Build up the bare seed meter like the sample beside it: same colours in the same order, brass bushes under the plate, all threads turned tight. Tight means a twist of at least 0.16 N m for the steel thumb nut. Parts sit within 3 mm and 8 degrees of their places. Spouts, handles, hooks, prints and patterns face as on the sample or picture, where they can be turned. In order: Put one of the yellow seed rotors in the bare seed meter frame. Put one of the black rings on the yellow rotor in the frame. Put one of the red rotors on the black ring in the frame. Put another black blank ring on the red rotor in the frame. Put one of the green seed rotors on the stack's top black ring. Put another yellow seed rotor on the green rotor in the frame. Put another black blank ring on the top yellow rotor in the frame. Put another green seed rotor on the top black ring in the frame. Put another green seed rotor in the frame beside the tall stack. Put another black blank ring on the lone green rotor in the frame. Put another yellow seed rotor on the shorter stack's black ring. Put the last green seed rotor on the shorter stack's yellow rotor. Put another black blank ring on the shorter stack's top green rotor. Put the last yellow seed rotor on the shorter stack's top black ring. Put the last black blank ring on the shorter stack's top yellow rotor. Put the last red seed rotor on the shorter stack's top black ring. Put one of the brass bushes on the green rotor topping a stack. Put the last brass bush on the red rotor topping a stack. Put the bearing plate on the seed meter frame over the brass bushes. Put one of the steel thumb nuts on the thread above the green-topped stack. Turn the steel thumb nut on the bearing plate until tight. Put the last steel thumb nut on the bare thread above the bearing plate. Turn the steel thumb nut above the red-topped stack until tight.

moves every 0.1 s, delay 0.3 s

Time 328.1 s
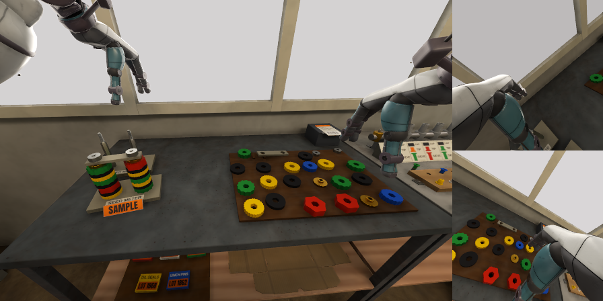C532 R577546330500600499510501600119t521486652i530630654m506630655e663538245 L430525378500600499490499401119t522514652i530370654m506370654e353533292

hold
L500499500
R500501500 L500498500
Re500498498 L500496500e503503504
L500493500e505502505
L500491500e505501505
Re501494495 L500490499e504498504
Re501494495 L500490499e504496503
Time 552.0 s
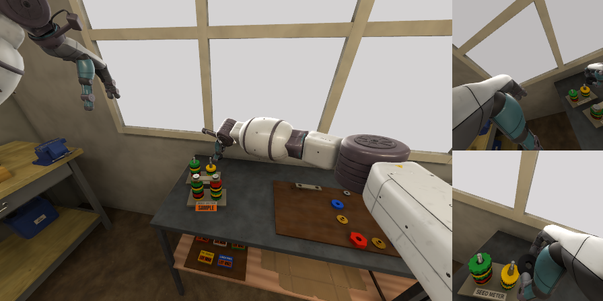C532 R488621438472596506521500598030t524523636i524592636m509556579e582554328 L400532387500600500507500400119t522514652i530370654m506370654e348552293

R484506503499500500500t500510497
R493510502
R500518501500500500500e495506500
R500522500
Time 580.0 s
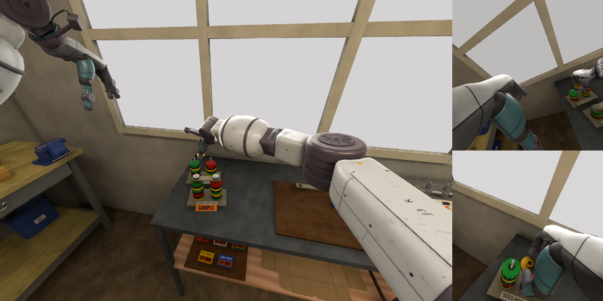C532 R465622439472596501507501600019t524530634i526584636m509555578e562555332 L400532387500600500507500400119t522514652i530370654m506370654e349552293

hold
hold
hold
hold
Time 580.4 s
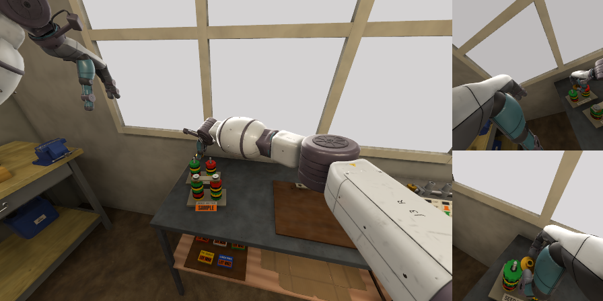C532 R463622440471596502507500600019t524530634i526584636m509555578e560556332 L400532387500600500507500400119t522514652i530370654m506370654e348552293

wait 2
R491500501
R482501502
R477502501
R480503501
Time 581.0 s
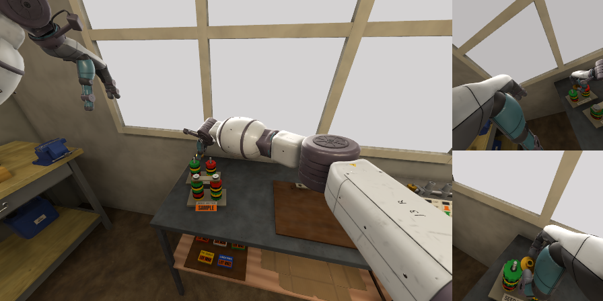C532 R463622440471596502507500600019t524530634i526584636m509555578e560556332 L400532387500600500507500400119t522514652i530370654m506370654e348552293

R488506501e486511499
R496508501e493515498
R500510500e498512499
R500507500
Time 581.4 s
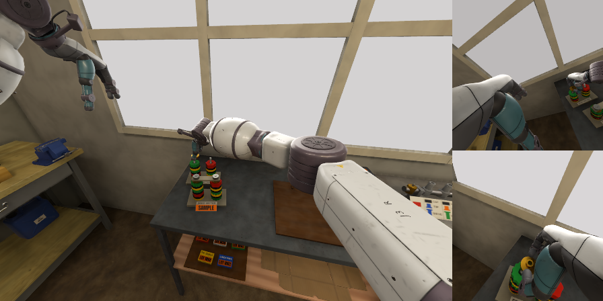C532 R456623441471596502507500600019t524530634i526584636m509555578e553557332 L400532387500600500507500400119t522514652i530370654m506370654e348552293

R500505500
R500501500
hold
hold
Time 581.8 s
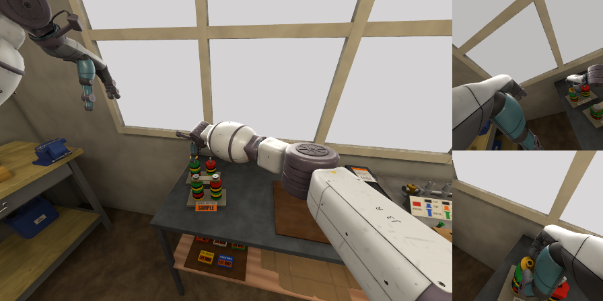C532 R455627441471596502507500600019t524530634i526584636m509555578e550562332 L400532387500600500507500400119t522514652i530370654m506370654e348552293

hold
R500505500t502519492i503482492
R500511500
R500516500t502518493i503483493
R500514500
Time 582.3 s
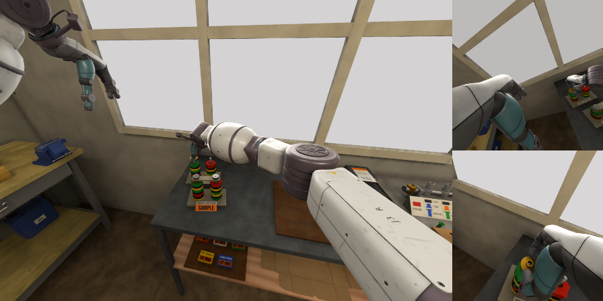C532 R455627441471596502507500600019t524530634i526584636m509555578e551562332 L400532387500600500507500400119t522514652i530370654m506370654e348552293

R500509500t502517493
Ri502484492
hold
hold
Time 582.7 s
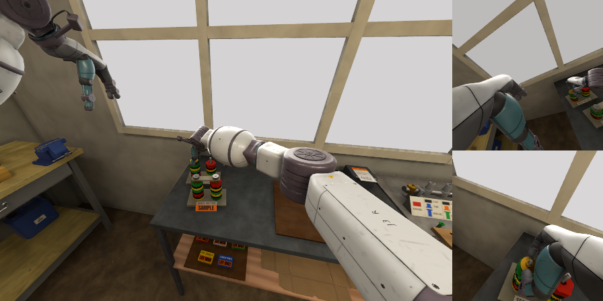C532 R455632441471596502507500600019t524530634i527584636m509555578e550565331 L400532387500600500507500400119t522514652i530370654m506370654e348552293

hold
R500501500t501509497i501492497
Rt499500500i501500500
Rt500499500i500501500
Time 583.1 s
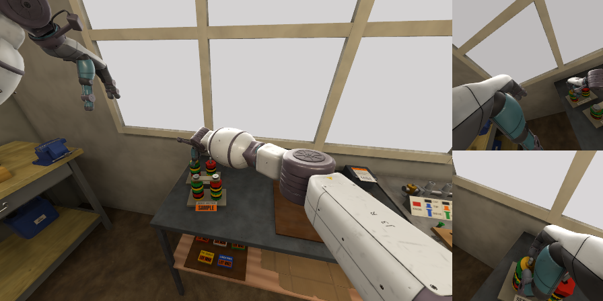C532 R455633441471596502507500600019t525530634i526584636m509555578e549565331 L400532387500600500507500400119t522514652i530370654m506370654e348552293

hold
Rt500498500i499502500
Rt500498500
Rt500495500i499506500m500500501
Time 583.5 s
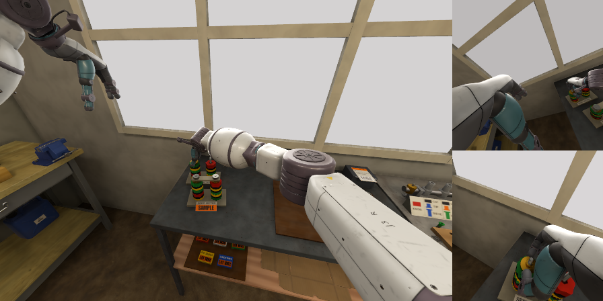C532 R455633441471596502507500600019t525530634i526584636m509555578e550565331 L400532387500600500507500400119t522514652i530370654m506370654e348552293

Rt499494500i499507499m500499507
Rt499497499m500498509
Rm500499511
hold
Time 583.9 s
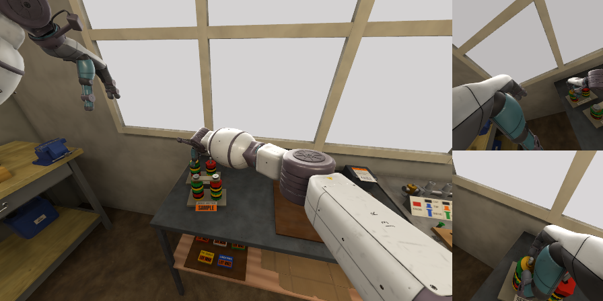C532 R455633441471596502507500600023t525527634i525587636m509555578e550566331 L400532387500600500507500400119t522514652i530370654m506370654e348552293

Rm500501505
hold
Rm500500502
Ri500499500
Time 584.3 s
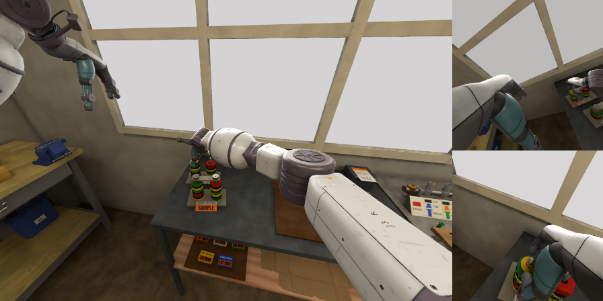C532 R455633441471596502507500600029t524524633i525592635m509554590e550566331 L400532387500600500507500400119t522514652i530370654m506370654e348552293

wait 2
R500491500
R501480500
R506465497
R513460492t500501500i500499500e524476503
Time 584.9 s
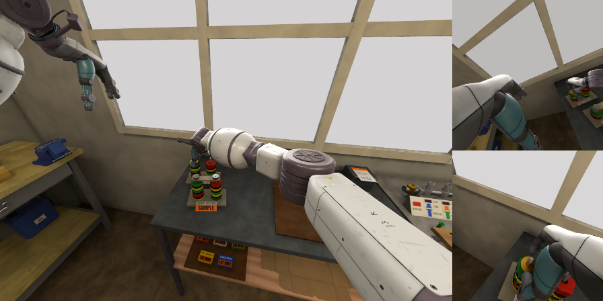C532 R455633441471596502507500600028t524524633i525592635m509554593e550566331 L400532387500600500507500400119t522514652i530370654m506370654e348552293

R528467484500501500500i500498499e543478500
R543481477499502500500t501505499i501494498m500500498e559486496
R553494472499502500500t500501500i500499500m500501500e567495492
R555498472499502500500i500501501e566497488
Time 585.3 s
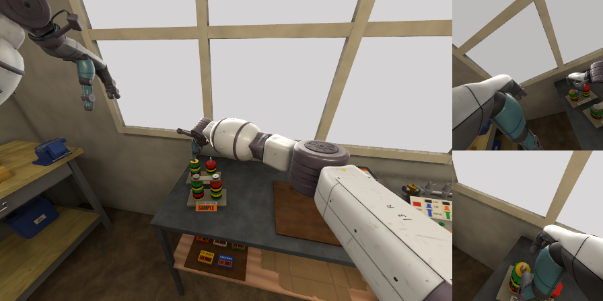C532 R457622440471596502507500600028t524524633i525591635m509554593e555560332 L400532387500600500507500400119t522514652i530370654m506370654e348552293

R554498472499502500500m500500501e562496484
R553500471e559497481
R553502470499502500500e556498479
R553502471499502500500e555498477
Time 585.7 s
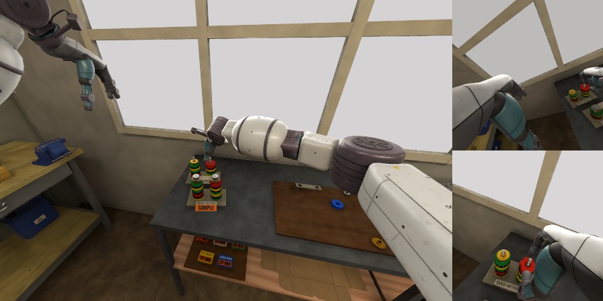C532 R478616428471596504510499599025t524526633i525589635m509555592e580555329 L400532387500600500507500400119t522514652i530370654m506370654e348552293

R553501471499502500500e552499475
R554502471498502500500e551499472
R554503472499502500500e549499470
R553506471499502500500e547500468
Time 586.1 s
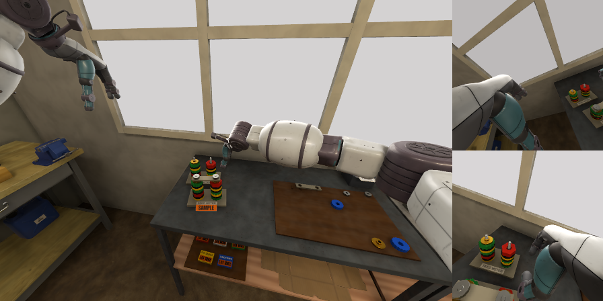C532 R499616417471596505513499599026t524526633i525590635m509554593e603555321 L400532387500600500507500400119t522514652i530370654m506370654e348552293

R552510471499502500500e544502466
R552510472499502500500e542502464
R553513472499502500500e540503462
R552516471499502500500e538504461
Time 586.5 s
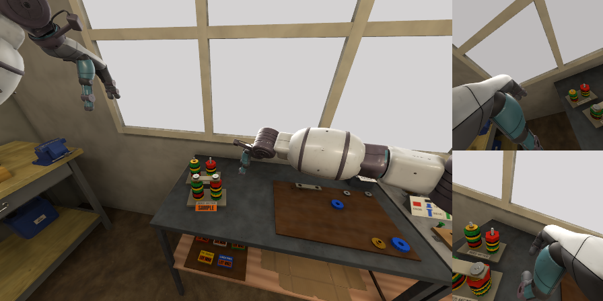C532 R520618405471596506516499599026t524526633i525590635m509554593e623555308 L400532387500600500507500400119t522514652i530370654m506370654e348552293

R551515472499502500500e536503460
R551514473499502500500e533503459
R551515472499502500500e532502457
R551514472499502500500e530500455
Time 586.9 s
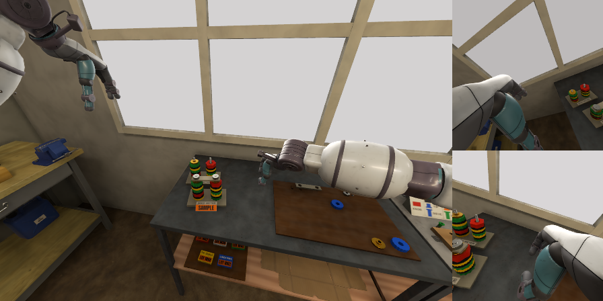C532 R541623394471596506519499598026t524526633i525590635m509554593e640556293 L400532387500600500507500400119t522514652i530370654m506370654e348552293

R551515472499502500500e527500455
R551515473500502500500e525499454
R551515473500502500500e523498454
R551516472499502500500e521498453
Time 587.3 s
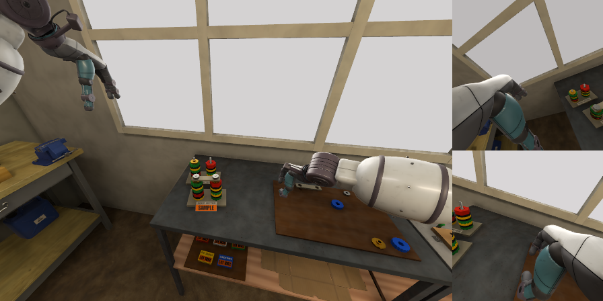C532 R562629382471596506522500597026t524526633i525590635m509554593e653557275 L400532387500600500507500400119t522514652i530370654m506370654e348552293

R551514472499503500500e518497453
R551514472e516496453
R550514472500502500500e514495454
R551516472500502500500
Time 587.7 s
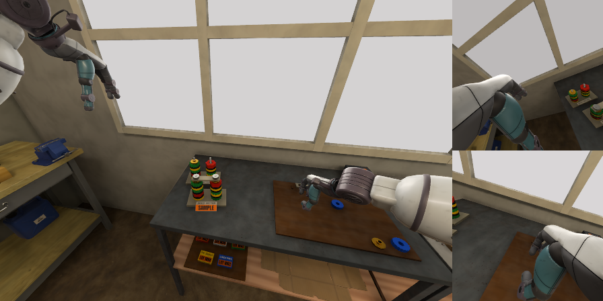C532 R583635371472596507525500597026t524526633i525590635m509554593e662556256 L400532387500600500507500400119t522514652i530370654m506370654e348552293

R551514473500503500500
R551514473
R551515472500502500500
R551515472500502500500
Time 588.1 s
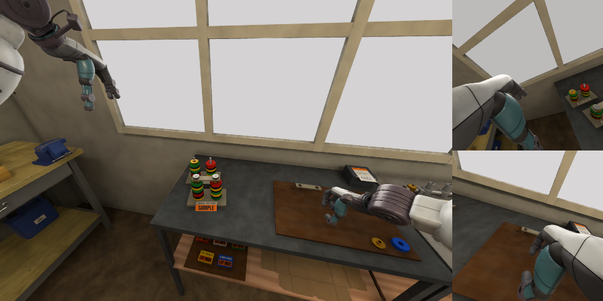C532 R603640360472596508528500596026t524526633i525590635m509554593e668555237 L400532387500600500507500400119t522514652i530370654m506370654e348552293

R551515472500503500500
R550514473
R547513474499502500500
R542512477499502500500
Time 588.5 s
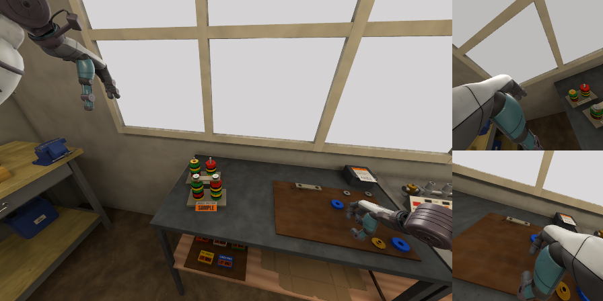C532 R624646349472596509531500595026t524526633i525590635m509554593e671552220 L400532387500600500507500400119t522514652i530370654m506370654e348552293

R531509483
R520506489500501499500
R509502495
R503501498
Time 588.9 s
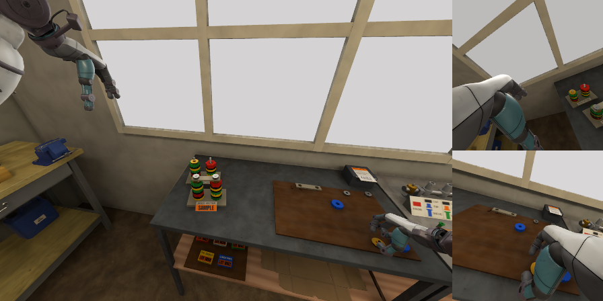C532 R642651339472596510534500594026t524526633i525590635m509554593e671550208 L400532387500600500507500400119t522514652i530370654m506370654e348552293

hold
hold
hold
R504506506
R508512511
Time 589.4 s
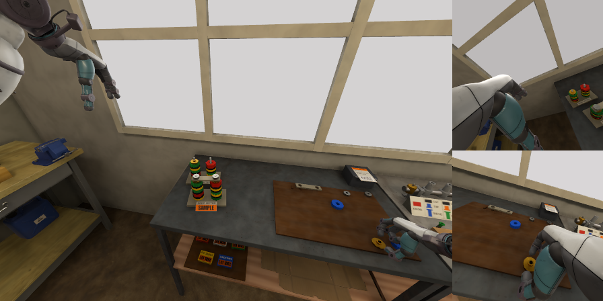C532 R646652336473596510535500594026t524526633i525590635m509554593e671549205 L400532387500600500507500400119t522514652i530370654m506370654e348552293

R509517512
R507516510
R504515507
R502513503
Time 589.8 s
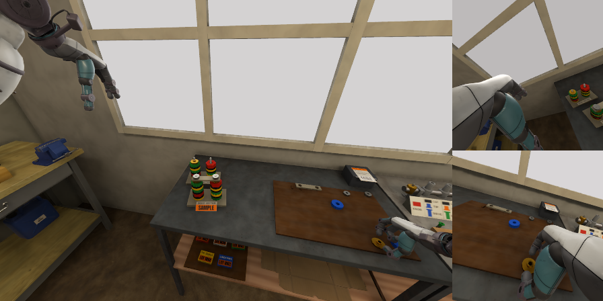C532 R648655339473596510535500594026t524526633i525590635m509554593e671550208 L400532387500600500507500400119t522514652i530370654m506370654e348552293

hold
hold
R500500500
Rt500502500i500498500
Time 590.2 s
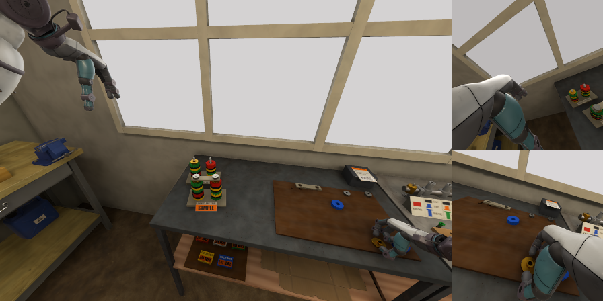C532 R649661341473596510535500594026t524526633i525590635m509554593e671552213 L400532387500600500507500400119t522514652i530370654m506370654e348552293

Rt500505500i500495500
hold
Rt500504500i501495500
Rt500501500i501495500
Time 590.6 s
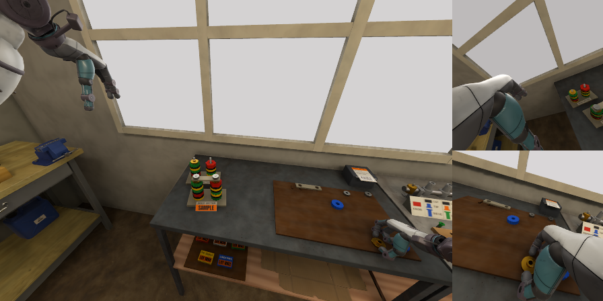C532 R649662341473596510535500594024t524527633i525589635m509554593e671552213 L400532387500600500507500400119t522514652i530370654m506370654e348552293

Rt500497500i500499500
Rt501504498i501494497m500500498
Rt501513495i502488494m500499496
Rt502518494i503483492
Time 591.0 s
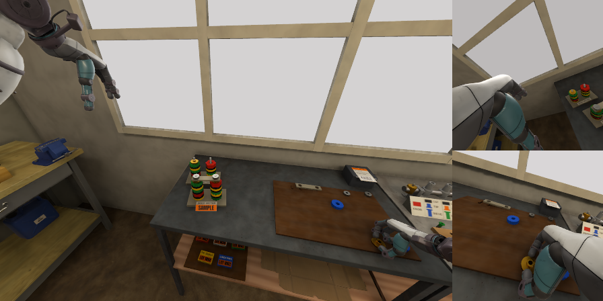C532 R649662341473596510535500594019t524530634i526584636m509554593e671552213 L400532387500600500507500400119t522514652i530370654m506370654e348552293

Rm500500496
Rt501519493i503481492m500500496
Rm500500496
Rm500500496
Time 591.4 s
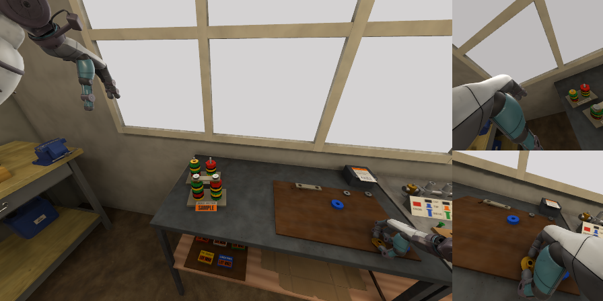C532 R649662341473596510535500594018t525530634i526584635m509554589e671552213 L400532387500600500507500400119t522514652i530370654m506370654e348552293

hold
R500497500m500500496
R500491500
R494483504m500500497
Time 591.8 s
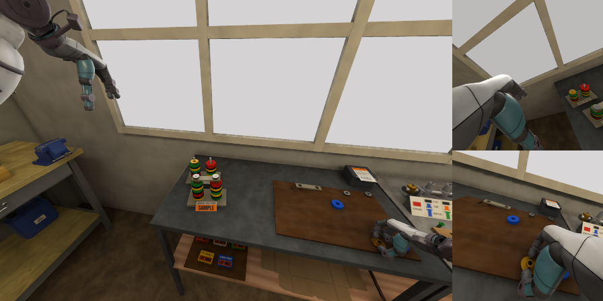C532 R649661341473596510535500594018t525530634i525584636m509554584e671552213 L400532387500600500507500400119t522514652i530370654m506370654e348552293

R484477510m500501498
R471475517500499500500
R460478524500498500500e500501520
R454482529500498500500m500501499
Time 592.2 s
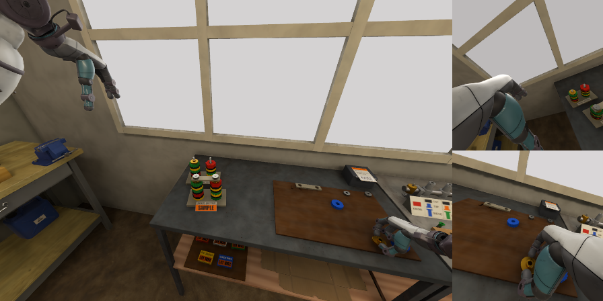C532 R648658342473596510535500594018t525530634i525584636m509554581e671551212 L400532387500600500507500400119t522514652i530370654m506370654e348552293

R451484531500498500500
R450486530500498500500
R452487529500498500500
R451486529500497500500
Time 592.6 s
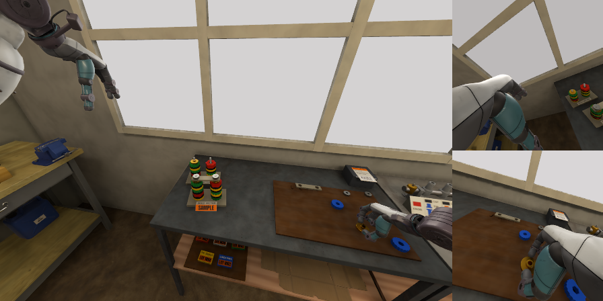C532 R632649352473596510533500594019t525530634i525584636m509555579e671552218 L400532387500600500507500400119t522514652i530370654m506370654e348552293

R451486529500497500500e492503541
R451486529
R451486530501498500500
R451487529500497500500
